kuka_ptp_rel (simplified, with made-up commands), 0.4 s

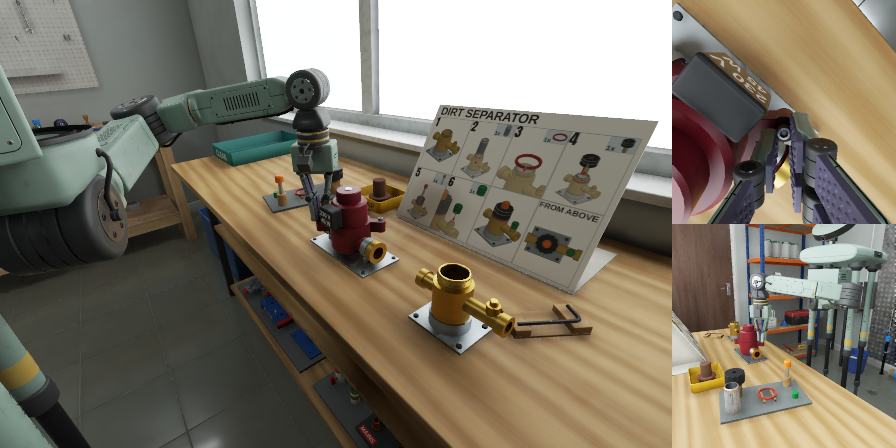R joints -56 99 78 119 77 96 87, 639 -29 95, 0 0 -100, -48 87 0, 8. Torso joints 613. Base. Camera 178 -501 390, 65 61 -45, 65 -75 -7

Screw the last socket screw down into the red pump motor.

PTP_REL {A1 0.90, A2 -0.48, A3 0.08, A4 -0.51, A5 0.16, A6 0.31, A7 38.59}
GRIP(14.3)
